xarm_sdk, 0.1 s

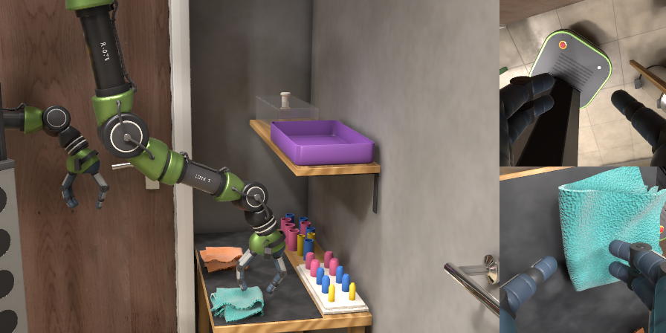R 392 -426 799, -15 15 -98, -65 73 21, 50, tips 0 -34 145, 12 33 147, -12 33 147. L 258 60 955, 0 0 -100, 45 -89 0, 56, tips 0 37 145, 12 -36 147, -12 -36 146. Base. Camera -812 -1319 1480, 77 59 -24, 61 -79 0
right.set_servo_cartesian([391.6, -425.7, 799.3, 167.7, -0.5, -138.5])
right.set_gripper_position(336)
right.move_thumb(0.0, -34.1, 145.5)
right.move_index(11.5, 33.0, 146.9)
right.move_middle(-11.5, 32.8, 146.8)
left.set_servo_cartesian([258.3, 60.1, 954.7, 180.0, -0.2, 26.9])
left.set_gripper_position(375)
left.move_thumb(0.0, 36.8, 145.3)
left.move_index(11.5, -35.9, 146.7)
left.move_middle(-11.5, -35.9, 146.4)
base.move(0.0, 0.0, 0.0)

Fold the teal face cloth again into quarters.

right.set_servo_cartesian([392.9, -425.7, 798.1, 167.3, -0.1, -137.8])
right.set_gripper_position(338)
right.move_thumb(0.0, -33.8, 145.5)
right.move_index(11.5, 33.3, 146.9)
right.move_middle(-11.5, 32.9, 146.8)
left.set_servo_cartesian([258.1, 60.2, 954.7, 180.0, -0.1, 26.9])
left.move_index(11.5, -36.4, 146.8)
left.move_middle(-11.5, -36.2, 146.4)
